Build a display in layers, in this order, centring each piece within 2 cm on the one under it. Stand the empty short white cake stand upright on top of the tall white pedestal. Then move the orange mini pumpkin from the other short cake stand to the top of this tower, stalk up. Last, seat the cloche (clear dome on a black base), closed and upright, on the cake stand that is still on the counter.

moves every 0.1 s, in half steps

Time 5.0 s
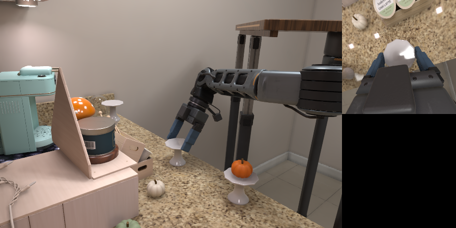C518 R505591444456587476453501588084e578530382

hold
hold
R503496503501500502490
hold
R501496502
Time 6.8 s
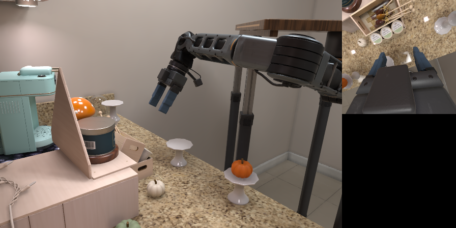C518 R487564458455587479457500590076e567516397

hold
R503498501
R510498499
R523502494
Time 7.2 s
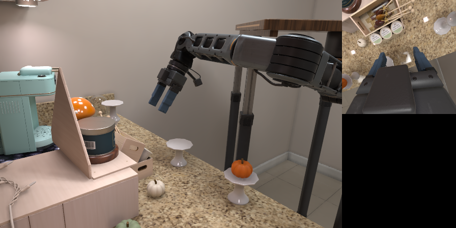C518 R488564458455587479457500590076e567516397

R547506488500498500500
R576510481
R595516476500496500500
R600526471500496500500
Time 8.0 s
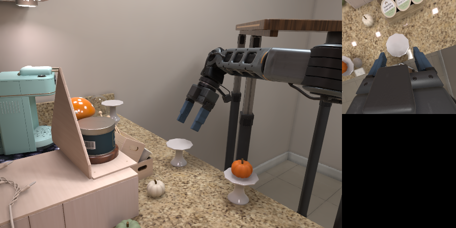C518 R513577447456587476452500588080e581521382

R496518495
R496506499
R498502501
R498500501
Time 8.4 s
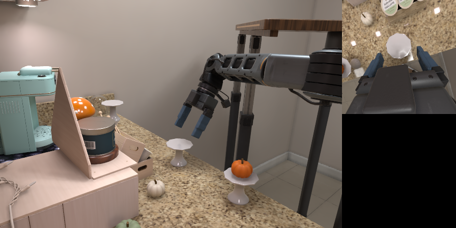C518 R512580446456587476452500588094e581523382

hold
R501498502
hold
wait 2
R495510497
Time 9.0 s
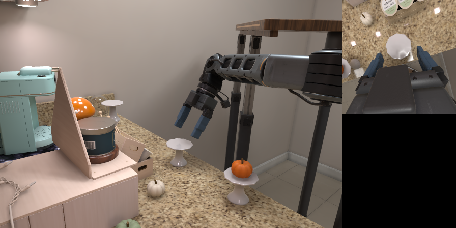C518 R511581446456587476452500588094e581523382

R487526494
R482540489
R479544488
R482538489
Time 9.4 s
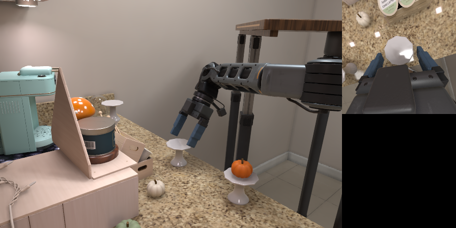C518 R508587444456587476452500588094e580527381

R485528494
R491516499
R496506499
R500500500
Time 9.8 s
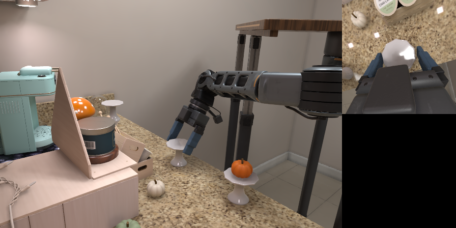C518 R505593443456587476452500588094e579530382

hold
R503496501500502500481
hold
hold
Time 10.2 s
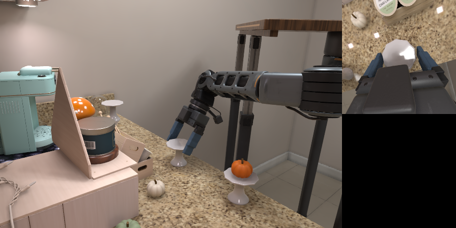C518 R505593443456587476453500588094e579530381

hold
hold
hold
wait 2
R501482502
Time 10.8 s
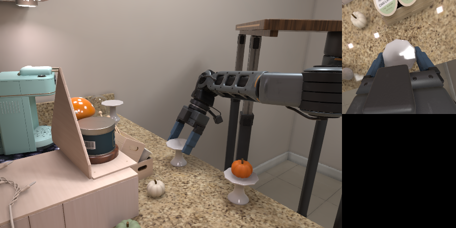C518 R505593443456587476453500588084e579530381

R499462503
R494434506e501470504
R485418513500502500500
R468414530500504500500
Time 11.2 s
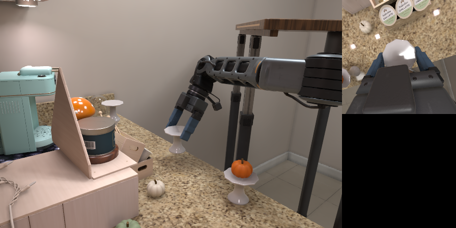C518 R503580444456587477454500589084e579525382

R450422544498506501500
R437432557
R430440562501504502500
R428446562501506502500
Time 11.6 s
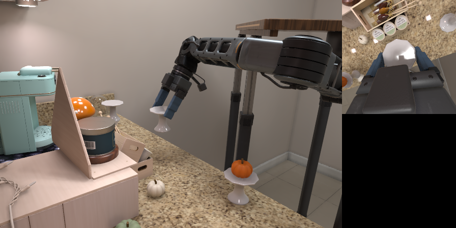C518 R489567456455587479456500590084e570517394

R428452562
R427452565499506503500e448492572
R427452565499506503500
R427452565499506503500
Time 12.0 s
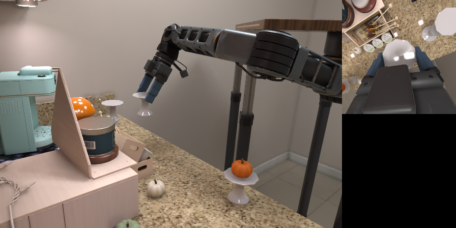C518 R474557469454587480460500592084e559515409

R427452565501506502500
R429452566500506500500
R429450564498506501500
R427452567499508503500
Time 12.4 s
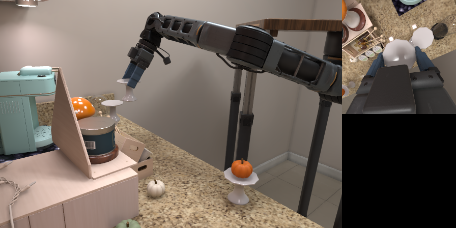C518 R458548482454587482464500593084e550512428

R428458569499510503500
R429476570499510503500
R431498570499510503500
R446524552499510503500
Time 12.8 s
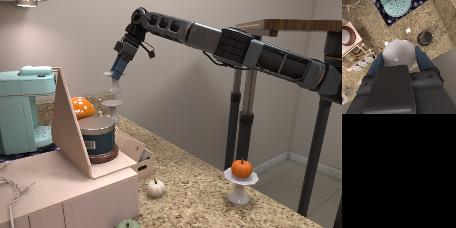C518 R444546496453587486471500596084e545513452

R465540535499508503500
R484536514
R496522506501502502500
R503510501
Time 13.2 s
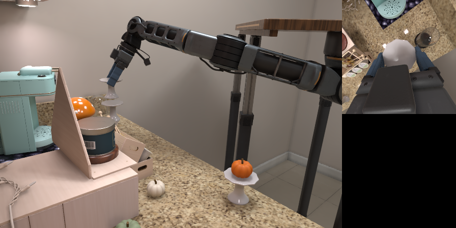C518 R440552499452587487474500597084e543518459

R503506501
hold
R503498501
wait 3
R503498501
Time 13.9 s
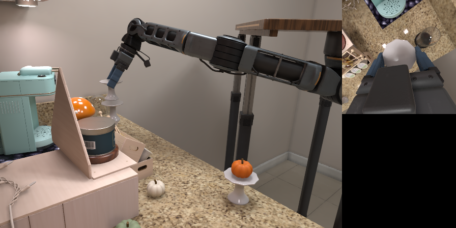C518 R440553499452587487474500597084e543519458

R503502503
R504504505
R506504504
R505504503
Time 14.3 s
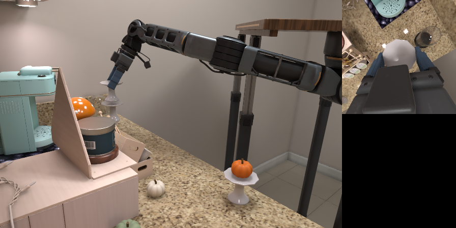C518 R440555499452587487474500597084e543519457

R503506503
R503506503
R503506503
R503506501
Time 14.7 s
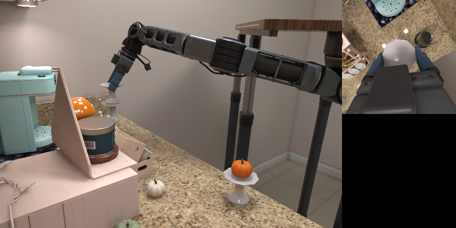C518 R441557499452587487474500597084e543520457

R503506503
R503496501
hold
hold
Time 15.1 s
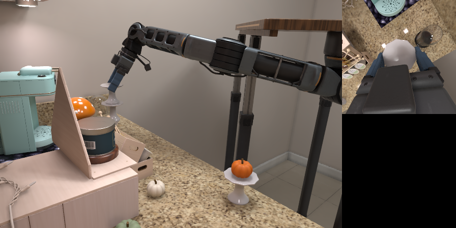C518 R440557499452587487474500597084e543520457

R503496503
hold
hold
R503496503500500500510
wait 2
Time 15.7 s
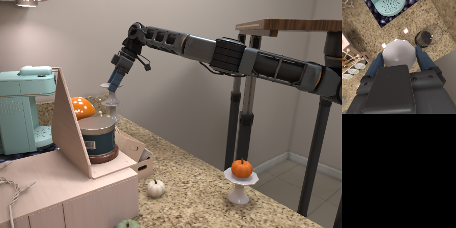C518 R441557499452587487474500597092e543520457

hold
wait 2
R509480503
R518462504
R535440505498494501500
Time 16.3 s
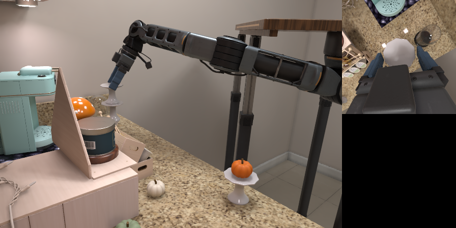C518 R442554500452587487474500597094e543518456

R554436503498486501500
R579458490499478503500
R597496476499476503500
R600526464498476501500
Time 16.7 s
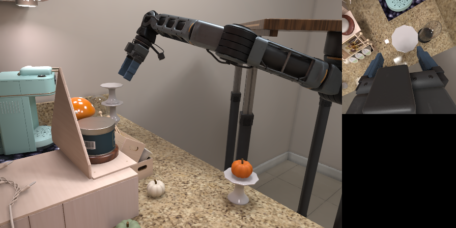C518 R457546498452586480462500592094e546510445

R597542461498478501500
R593550456498482501500
R589552451500484500500e519512424
R585552446499482498500
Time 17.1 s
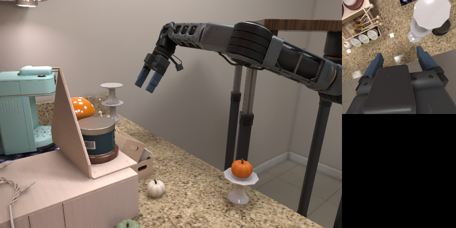C518 R475556489454585473450500586094e551510428

R584550442499484498500
R583546438500484500500
R583544434500484500500
R583538432497484499500
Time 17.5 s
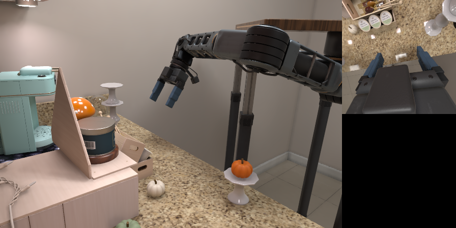C518 R492566476457584468440500580094e557512414

R581532428497486499500
R581526426500486500500e545508428
R581520422500486500478e550510428
R581512422500486500500
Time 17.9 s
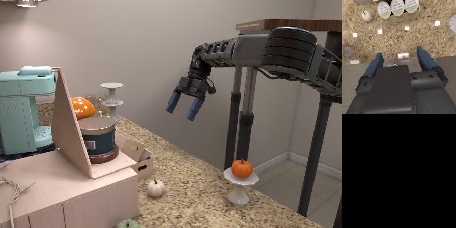C518 R508572460460584463432500574094e566513399

R579504421498486501500
R578496419498484501500
R578492417497484499500
R578488417499486498500
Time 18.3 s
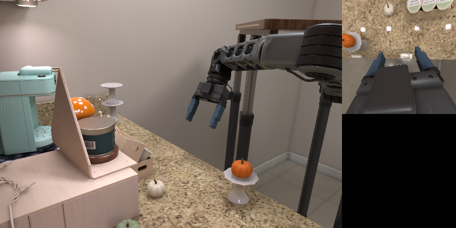C518 R524573443463583458425501566080e581511386

R576484418500486500500
R573478416498486501500e597492444
R571476415498484501500
R568478414498484501500
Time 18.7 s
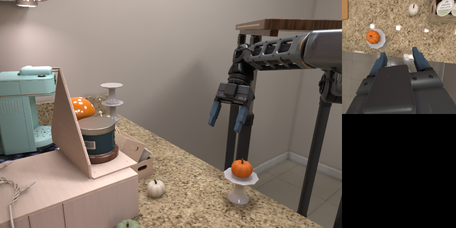C518 R539569425467583454419500559072e601509374

R562482414498482501500
R545496421498480501500
R526512434498482501500
R509518459498488501500
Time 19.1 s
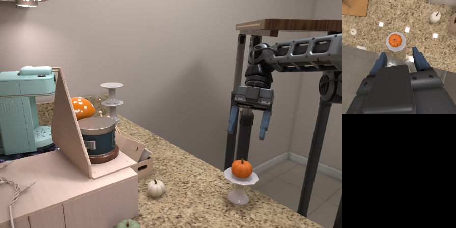C518 R549569409473582450412500548072e619509367

R500514481
R496508495
R497506499
hold
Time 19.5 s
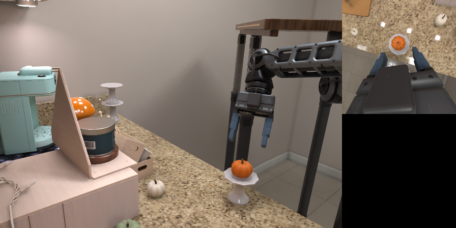C518 R549572405474582449411500546072e620511367

R501498502
hold
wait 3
R498508494
R495520485
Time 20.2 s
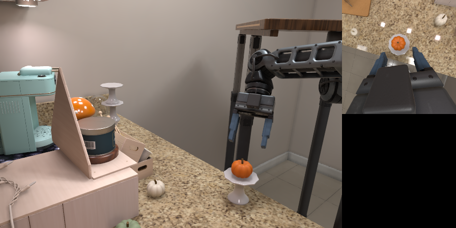C518 R549572405474582449411500546072e621511366

R490534476
R489540472
R489542472e505538490
R488538477
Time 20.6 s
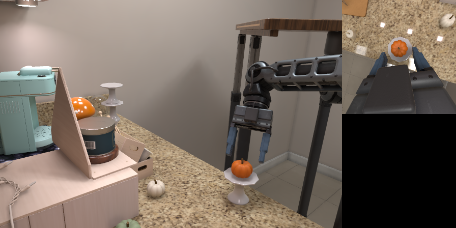C518 R546581399474582449411501546072e622517364

R490530482
R494520487
R497510492
R497504499
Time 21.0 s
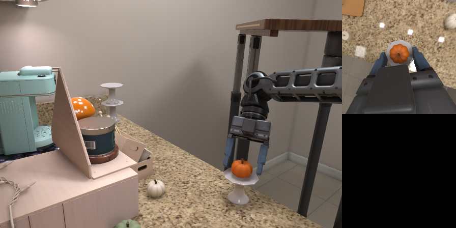C518 R545586396474582449411501546072e622521363

hold
R501498502
R501496502500500500470
R501496502
hold
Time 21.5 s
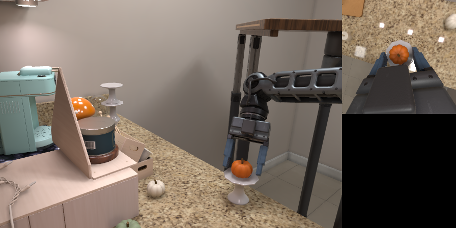C518 R544587396474582449411500546072e622521363

hold
hold
hold
hold
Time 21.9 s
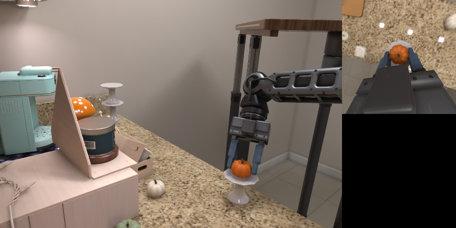C518 R544587396474582449411500546050e622521363

hold
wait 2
R501480502
R499458504
R486434515500504500500
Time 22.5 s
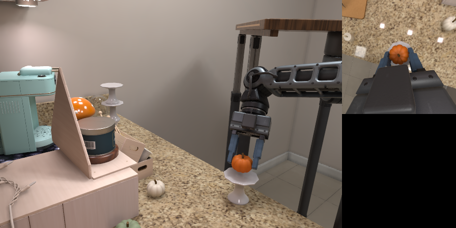C518 R544581396474582449411500546050e623519364

R470422529500510500500
R448426547500512500500
R432440561500512500500e422472533
R421456571498510501500e405482536
